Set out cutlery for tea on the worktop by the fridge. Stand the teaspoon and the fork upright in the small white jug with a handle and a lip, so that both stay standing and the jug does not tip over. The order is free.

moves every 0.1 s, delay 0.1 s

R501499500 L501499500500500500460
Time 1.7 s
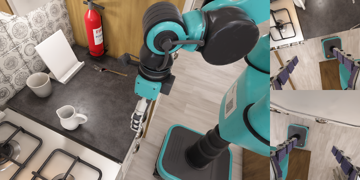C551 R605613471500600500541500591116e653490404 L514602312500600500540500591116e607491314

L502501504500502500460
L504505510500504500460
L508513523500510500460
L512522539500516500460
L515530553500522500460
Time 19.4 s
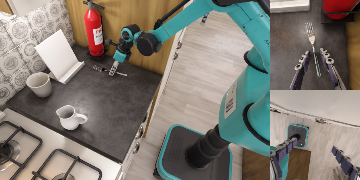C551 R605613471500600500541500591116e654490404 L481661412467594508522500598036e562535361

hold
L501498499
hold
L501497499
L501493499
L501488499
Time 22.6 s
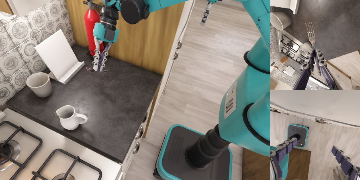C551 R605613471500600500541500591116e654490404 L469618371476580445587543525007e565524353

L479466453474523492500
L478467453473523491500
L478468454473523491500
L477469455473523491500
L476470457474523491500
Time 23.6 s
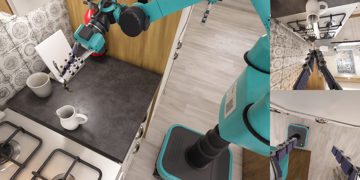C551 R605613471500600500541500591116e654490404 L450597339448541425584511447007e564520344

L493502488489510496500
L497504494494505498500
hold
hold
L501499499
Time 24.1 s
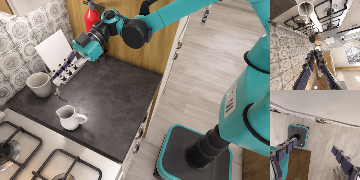C551 R605613471500600500541500591116e654490404 L447597335441533427578500437007e563521344

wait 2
L501502499
L501506499
L501515499
L501523499
L501531499
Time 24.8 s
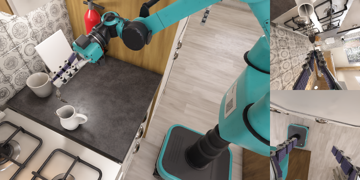C551 R605613471500600500541500591116e654490404 L447600335441533427578500437007e561523344

L502537499
L502540500
L501542500
L501542500
L501542499
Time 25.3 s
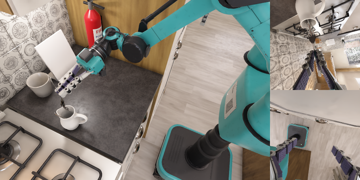C551 R605613471500600500541500591116e654490404 L448615335440533427578500437007e555532347

L501540499
L501537499
L501531499
L501525499
L501518499
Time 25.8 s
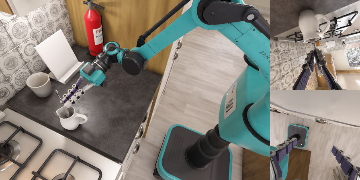C551 R605613471500600500541500591116e654490404 L447630335441533427578500437007e551543350

L501512499
hold
L501502499500500500517
hold
hold
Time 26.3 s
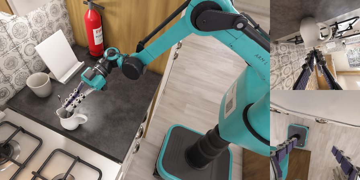C551 R605613471500600500541500591116e654490404 L448635335441533427578500437009e550545350

hold
hold
hold
hold
L504494504
L508489509
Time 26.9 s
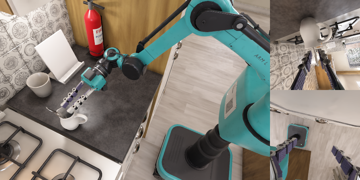C551 R605613471500600500541500591116e654490404 L448635335441533427578500437024e550545350

L515479518
L521471525500500500540
L526464532500500500540
L528462534500500500540
L527463533500500500540
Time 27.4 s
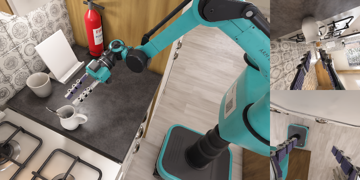C551 R605613471500600500541500591116e654490404 L454626343440533427578500437052e556536354

L525467529500500500540
L519474522500500500537
L514481515
L508488508
hold
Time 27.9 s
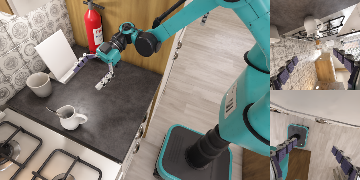C551 R605613471500600500541500591116e654490404 L462616353440534427578500437116e563529356

hold
hold
hold
hold
hold
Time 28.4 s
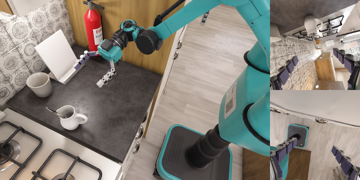C551 R605613471500600500541500591116e654490404 L463615354440533427578500437116e563529356

hold
hold
hold
hold
hold
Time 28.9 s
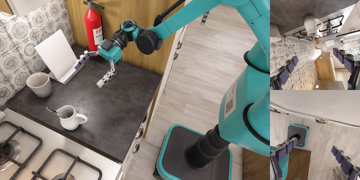C551 R605613471500600500541500591116e654490404 L463615354440533427578500437116e563529356

done
